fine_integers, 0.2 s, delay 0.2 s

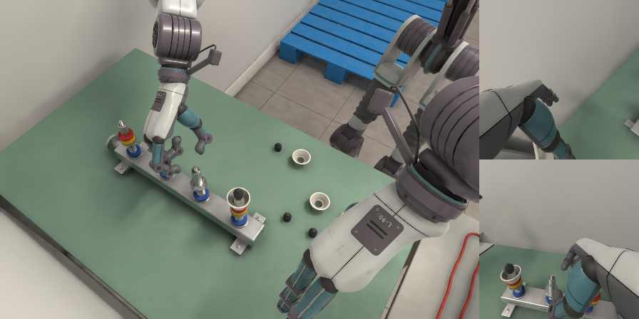R 728 -115 173, -6 46 -89, 99 14 1, 29, tips 24 23 135, 25 91 135, 9 54 93. L 730 242 325, 0 0 -100, -100 0 0, 119, tips 21 13 152, 30 -130 154, 6 -130 154. Base. Camera 900 272 794, -35 -43 -83, -77 64 -2
72785,-11462,17333,-17954,-20830,-4534,2925,2399,2317,13500,2453,9136,13519,884,5426,9289,72955,24167,32451,-22204,22211,-32,11900,2134,1348,15195,2996,-12958,15361,581,-13009,15448,0,0,0

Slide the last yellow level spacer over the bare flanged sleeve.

68413,-8388,19840,-17375,-21332,-4203,2886,2404,2389,13374,2471,9089,13510,885,5429,9307,72942,24193,32258,-22208,22223,2,11900,2133,1347,15195,2996,-12955,15362,581,-13006,15449,-12,-4,3
